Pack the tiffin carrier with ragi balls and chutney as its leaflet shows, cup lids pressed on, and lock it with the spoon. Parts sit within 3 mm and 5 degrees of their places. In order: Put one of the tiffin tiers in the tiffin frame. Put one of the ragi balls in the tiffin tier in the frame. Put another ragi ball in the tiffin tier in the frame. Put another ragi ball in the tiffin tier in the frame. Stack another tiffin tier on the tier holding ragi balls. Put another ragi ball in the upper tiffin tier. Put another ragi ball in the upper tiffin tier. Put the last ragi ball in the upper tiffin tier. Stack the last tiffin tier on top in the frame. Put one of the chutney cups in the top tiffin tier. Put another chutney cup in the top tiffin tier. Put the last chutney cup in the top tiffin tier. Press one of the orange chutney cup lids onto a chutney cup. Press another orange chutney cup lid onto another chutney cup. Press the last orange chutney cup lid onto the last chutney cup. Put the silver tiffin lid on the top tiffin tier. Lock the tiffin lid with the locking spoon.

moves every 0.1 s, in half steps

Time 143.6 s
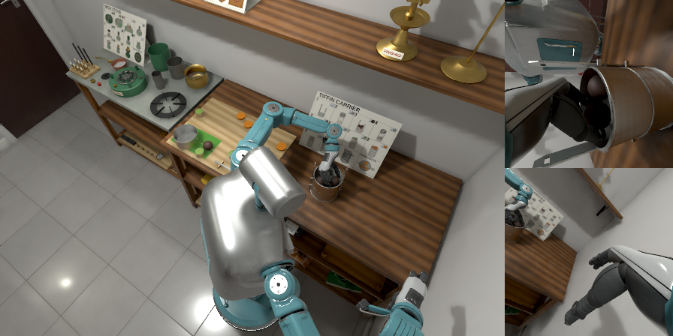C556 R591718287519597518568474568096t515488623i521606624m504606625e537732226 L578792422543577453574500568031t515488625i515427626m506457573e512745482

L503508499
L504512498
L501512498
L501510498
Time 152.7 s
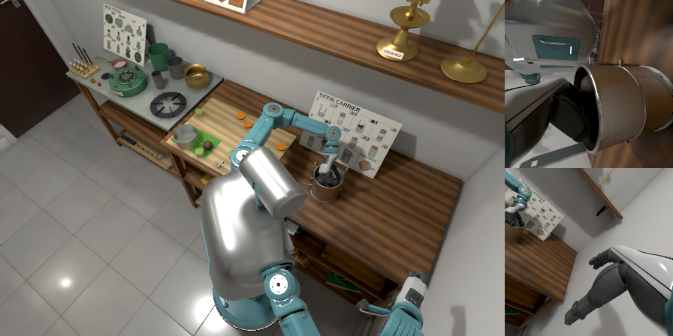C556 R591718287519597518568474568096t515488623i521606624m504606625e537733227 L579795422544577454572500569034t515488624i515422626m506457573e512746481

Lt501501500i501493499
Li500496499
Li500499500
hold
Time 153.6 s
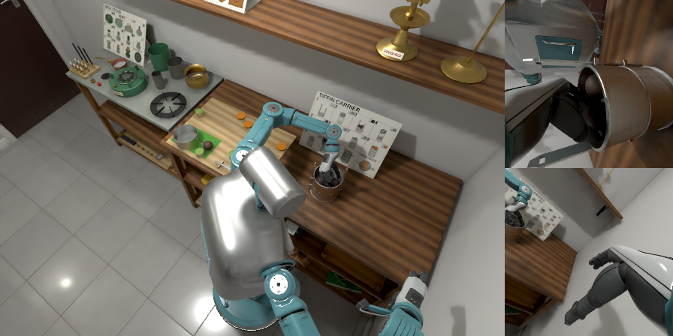C556 R591718288519597518568474568096t515488623i521606624m504606625e537733227 L579793422544577454572500569037t515489624i515417625m506457574e512744482

L497440501
L499436502
L502438501
L502460501
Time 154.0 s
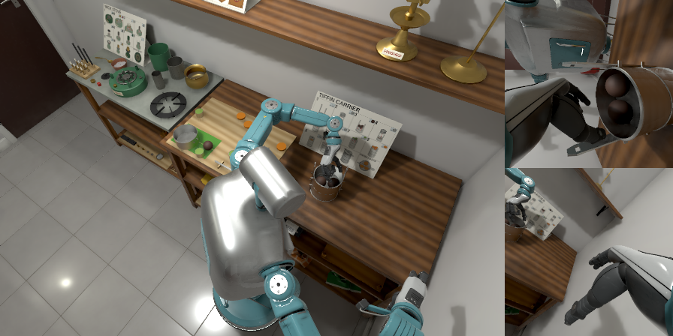C556 R591718287519597518568474568096t515488623i521606624m504606625e537733226 L578780422544577454572500569037t515489624i515417625m506457574e511740482

hold
hold
hold
hold
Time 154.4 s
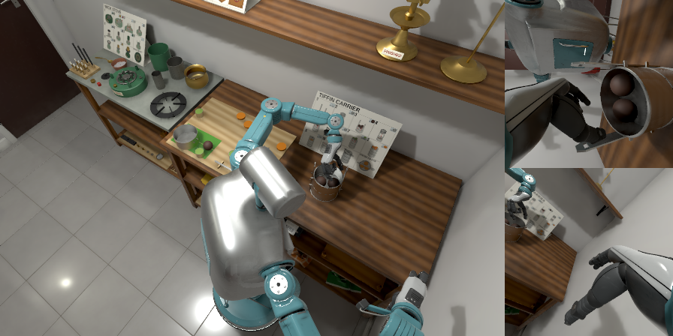C556 R591718287519597518568474568096t515488623i521606624m504606625e537733226 L579777422544577454572500569037t515489624i515417625m506457574e511739482

L473480507500492500500t500503500i500497500
L444460514499484497500e427480527
L421446521499476497500
L412446525498472499500
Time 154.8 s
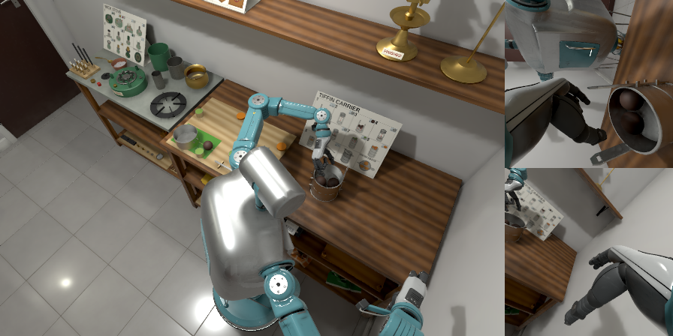C556 R591717288519596518568474568096t515488623i521606624m504606625e537733226 L569770425550576459565499576041t515492624i515415625m506457574e498736487

L410458531497466498500
L416476537497464498500
L435510545497464498500
L458542549499464497500
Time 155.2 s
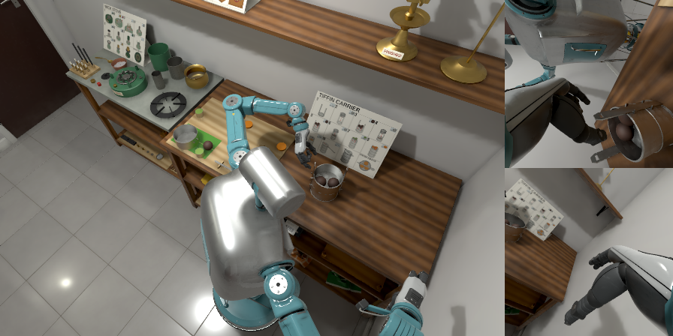C556 R590717287519596518568474568096t515488623i521606624m504606625e537733226 L552767435562574474540500592041t515492624i515415625m506457574e470738488

L477564547499466497500
L486564540498472499500
L492542526500484500500
L498516511500494500500
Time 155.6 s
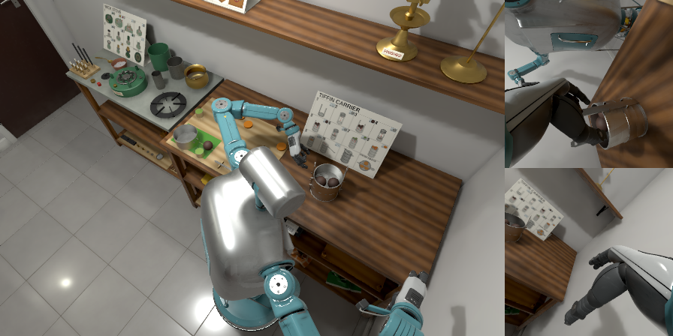C556 R591717287519597518568474568096t515488623i521606624m504606625e537733226 L549777442566573484524500597041t515492624i515415625m506457574e457739486

hold
hold
hold
B498500503
B492500513
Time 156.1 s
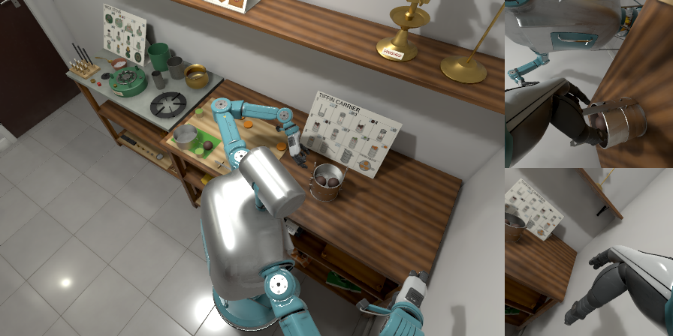C556 R591718288518597518568474569096t515488623i521606624m504606625e537733227 L548777443566574484523500597041t515492624i515415625m506457574e456739485

B484499528
L496498500 B476498542
B470497553
B465497562
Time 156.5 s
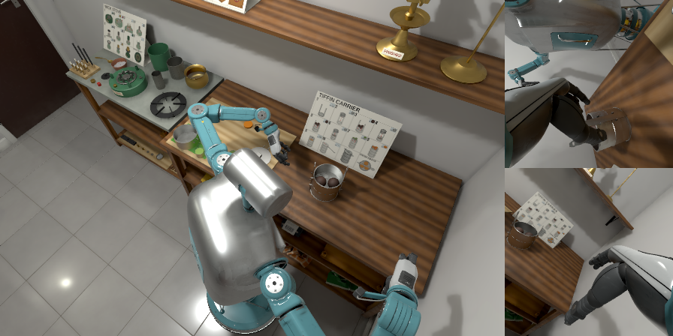C556 R588718299516597520559474576096t515488623i521606624m504606625e542733231 L528777447567573492512500599041t515492624i515415625m506457574e431739479

B462496568
B460496571
B460496570
B462496567
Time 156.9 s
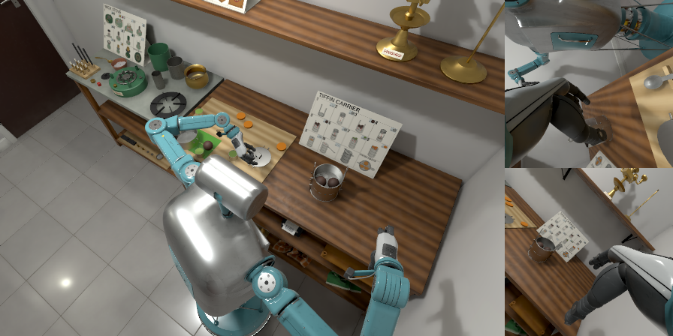C556 R579717319511597524540474588096t515488623i521606624m504606625e550733242 L485777449568573508488500599041t515492624i515415625m506457574e389739459

B466496561
B472497551
B478498539
B486499526
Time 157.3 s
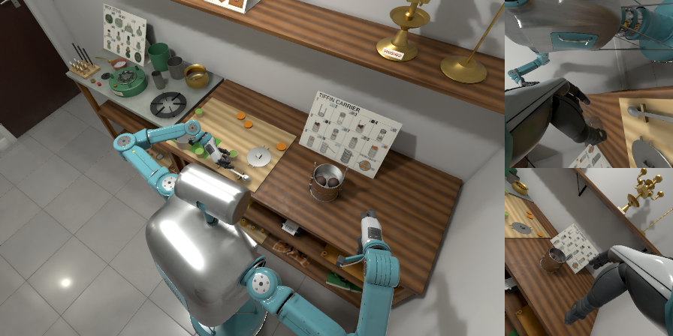C556 R571717330507597525526474593096t515488623i521606624m504606625e554733250 L460777445566573518473500596041t515492624i515415625m506457574e360739439

B494500512
hold
hold
hold
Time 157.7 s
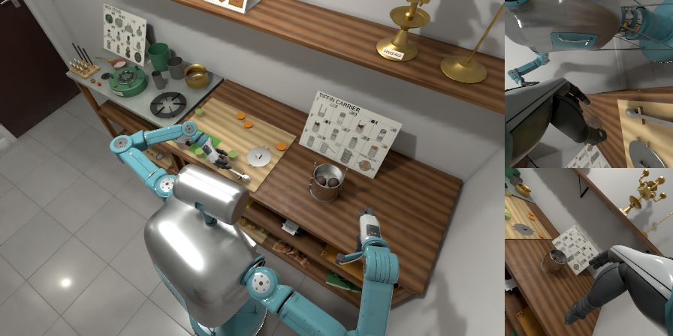C556 R571718331507597525525474593096t515488623i521606624m504606625e555733251 L459777445565573519472500596041t515492624i515415625m506457574e357739436

hold
hold
hold
L493506519501488498500
L487512539501476498500
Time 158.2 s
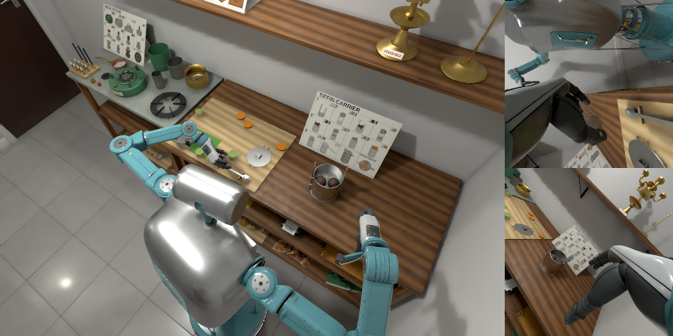C556 R571718331507597525525474593096t515488623i521606624m504606625e555733251 L458777446565573521470500595041t515492624i515415625m506457574e356739436

L482518555501466498500
L481520561501462498500
L480522562502460497500
L478522561504460498500
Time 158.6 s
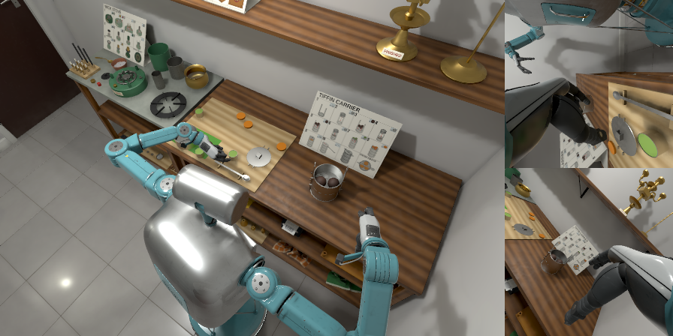C556 R571718331507597525525474593096t515488623i521606624m504606625e555733251 L454781459558572538446500584041t515492624i515415625m506457574e352739431

L476522562504460498500
L476522562504462498500
L474524561504462498500
L471524562502460497500
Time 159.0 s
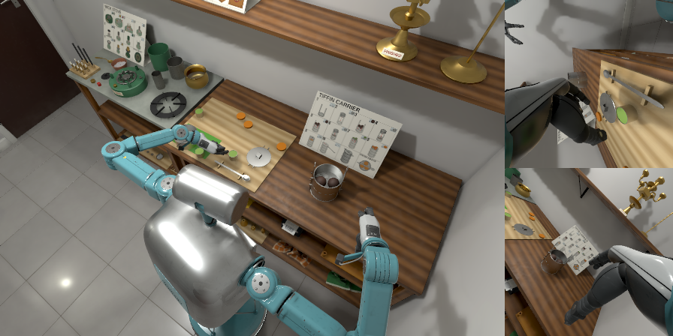C556 R571718331507597525525474593096t515488623i521606624m504606625e555733251 L448786473547570554425499566041t515492624i515415625m506457574e350738428

L465526561502460497500
L461530560503460499500
L450534559503460499500
L439538557504462498500
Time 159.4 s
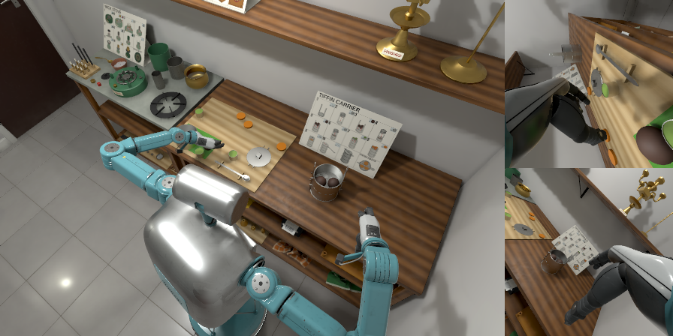C556 R571718331507597525525474593096t515488623i521606624m504606625e555733251 L440792486530569566409500541041t515492624i515415625m506457574e349736426

L434540550503464499500
L441534542503470499500
L463520525503482499500
hold
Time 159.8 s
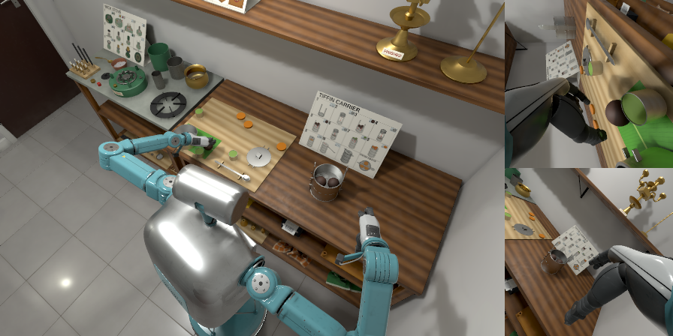C556 R571718331507597525525474593096t515488623i521606624m504606625e555733251 L428799495516567572402500522041t515492624i515415625m506457574e348734425

hold
L500500500
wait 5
L502500501
hold
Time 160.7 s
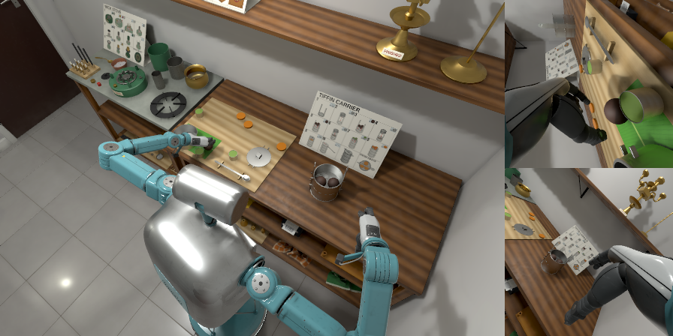C556 R571718331507597525525474593096t515488623i521606624m504606625e555733251 L427799495516567573402500521041t515492624i515415625m506457574e348734425

hold
hold
L500526500
L499550502
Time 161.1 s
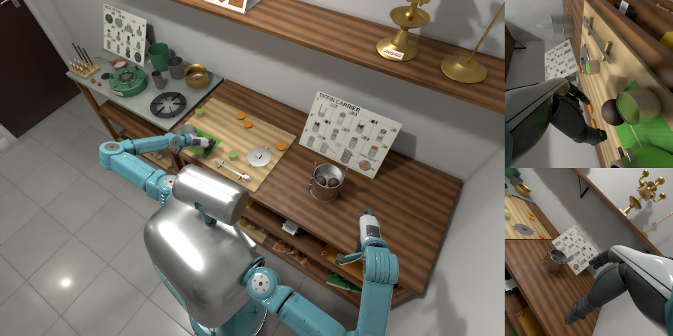C556 R571718331507597525525474593096t515488623i521606624m504606625e555733251 L428803495516567573402500521041t515492624i515415625m506457574e348735425

L499556502
L500546500
L498528499
L500512500499500502500
